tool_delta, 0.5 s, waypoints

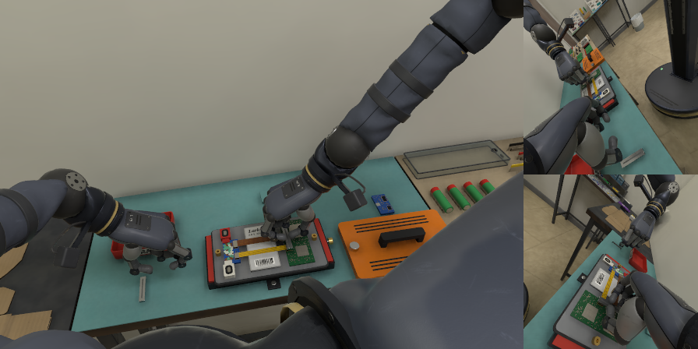R 8 574 477, -4 100 -1, -99 -4 -15, 0, tips 17 35 106, 19 54 107, 6 44 66, -10 42 59, -22 41 54. L -214 563 409, -2 100 0, -99 -2 -16, 15, tips 17 -25 106, 17 -68 108, 6 -43 74, -10 -40 66, -21 -39 60. Base. Camera 608, -4 65 76, 100 6 0

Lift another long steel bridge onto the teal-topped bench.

R496493486500499501500t501503499i501497499m500500500r500500500l500500500 L508396500499500500501t500500501i499501500m500500500r500500499l500500500 B500500500
